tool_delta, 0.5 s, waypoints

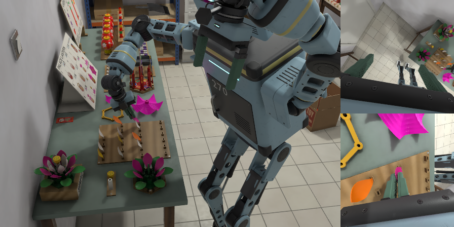R -185 1026 1396, 39 92 5, 91 -39 12, 5. L 97 397 705, -18 98 -11, -52 0 85, 110. Base. Camera 1084, 0 59 81, 100 0 0

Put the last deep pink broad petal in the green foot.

R495510476500501498495 L500500500 B500500500
